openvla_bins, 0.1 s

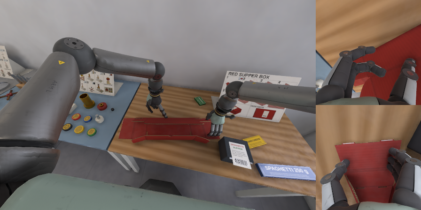R 339 140 690, 0 67 74, 0 74 -67, 96, tips 0 -57 145, 23 56 146, 0 56 147, -23 56 147. L -26 31 717, -6 63 77, 79 50 -35, 58, tips 0 98 131, 23 6 137, 0 22 97, -23 0 140. Base. Camera 627, 0 -67 -74

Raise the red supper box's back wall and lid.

128 128 128 128 128 128 205 128 128 128 128 128 128 128 128 128 128 128 128 140 125 130 130 134 141 88 128 127 128 128 128 128 128 128 128 128 128 128 128 128 128
